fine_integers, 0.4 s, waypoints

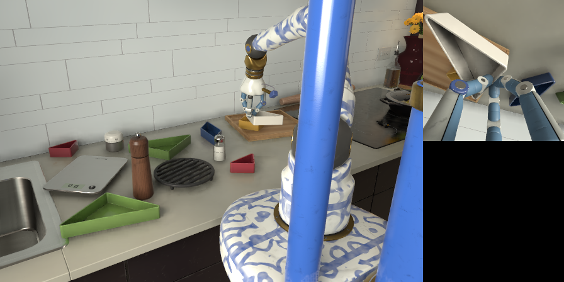R 611 -258 102, 22 -12 -97, 33 94 -4, 0, tips 0 -9 146, 4 5 146, -6 5 145. Base. Camera -367 502 500, 79 -48 -38, -52 -85 -1
61142,-25808,10184,4799,28553,-1184,0,0,-878,14630,411,507,14570,-589,455,14521,0,0,0

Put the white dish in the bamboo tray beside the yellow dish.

63925,-25659,9062,3187,28614,-1074,3385,0,1862,12727,-2535,-1432,11613,2374,-1381,11743,-1,3,0
